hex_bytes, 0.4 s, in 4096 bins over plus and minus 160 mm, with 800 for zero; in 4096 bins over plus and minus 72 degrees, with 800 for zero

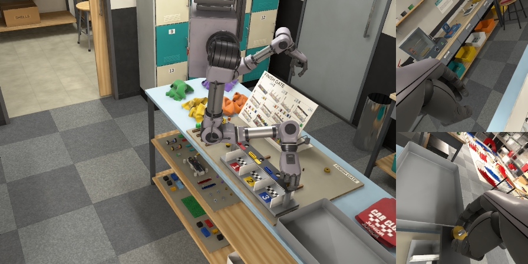R 419 1041 1167, 1 100 1, 4 0 -100, 21, tips 15 29 124, 22 65 125, 5 64 125, -12 43 56, -28 40 51. L 560 879 1851, 0 100 0, -100 0 1, 17, tips 15 -31 124, 22 -62 126, 5 -63 125, -11 -40 66, -27 -38 59. Base. Camera 1203, 2 57 82, 100 -4 0

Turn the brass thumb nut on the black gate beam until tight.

7FF8008037F67FF95FEFC8037AF81A80082480380082580C800800800800800800800800800800800800D24800800800800800800800800800800800800800800800800800800
